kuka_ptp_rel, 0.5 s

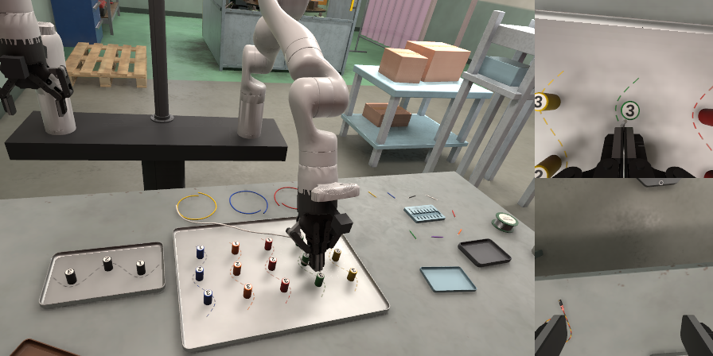R joints -18 32 -55 85 27 77 141, 501 -210 204, 0 0 -100, 0 100 0, 85. L joints 4 56 10 58 -6 44 -8, 810 344 43, 37 7 -93, 18 -98 0, 1. Camera 1249 96 529, -81 23 -54, 19 97 12

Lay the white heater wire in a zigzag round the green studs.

L: PTP_REL {A1 -4.54, A2 5.20, A3 -3.27, A4 -11.53, A5 -0.28, A6 5.46, A7 7.59}
L: GRIP(0.0)
